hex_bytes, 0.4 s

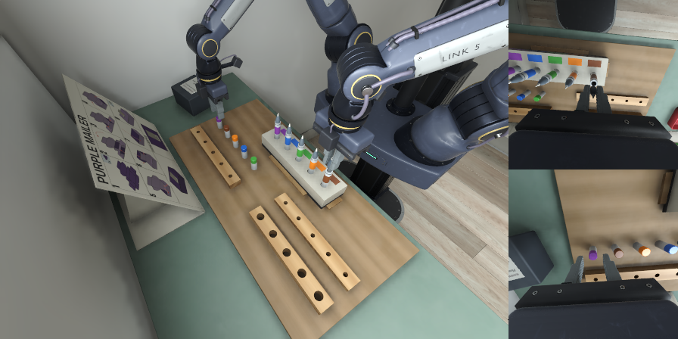R -140 527 629, 0 100 0, 55 0 -84, 36. L 159 450 351, 0 100 0, 54 0 -84, 12. Camera 611, -3 80 60, 100 4 0

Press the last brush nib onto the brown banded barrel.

7F87FF805800800800AC081080181E800800800FFF
